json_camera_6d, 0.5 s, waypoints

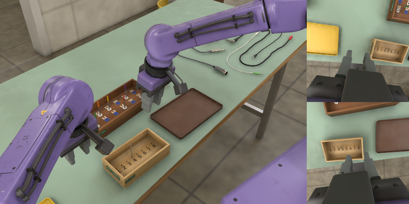R -6 3 843, -13 67 73, 65 -50 57, 30. L -177 118 704, -11 59 80, 71 -52 48, 30. Camera 734, -1 -76 -65
{"right": {"position": [-0.006, 0.003, 0.843], "rotation": [-0.750, -0.548, 0.370, 0.649, -0.503, 0.571], "gripper": 0.030}, "left": {"position": [-0.177, 0.118, 0.704], "rotation": [-0.696, -0.622, 0.357, 0.709, -0.519, 0.478], "gripper": 0.030}}

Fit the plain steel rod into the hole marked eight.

{"right": {"position": [-0.059, 0.108, 0.858], "rotation": [-0.763, -0.552, 0.338, 0.629, -0.512, 0.585], "gripper": 0.030}, "left": {"position": [-0.160, 0.179, 0.745], "rotation": [-0.698, -0.626, 0.346, 0.707, -0.527, 0.473], "gripper": 0.030}}
